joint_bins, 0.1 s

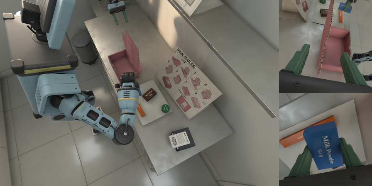R joints 75 56 -67 126 -117 93 -106, 405 -251 119, 13 -2 -99, 17 99 0, 50. L joints 112 56 -90 87 -39 67 -70, 531 209 304, -3 -81 -58, -100 2 2, 60. Torso joints 453. Base. Camera 235 -677 1071, 19 39 -90, 90 -44 0

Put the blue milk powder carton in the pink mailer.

130 114 125 126 125 134 133 93 128 128 128 128 128 128 128 140 128 128 128 128
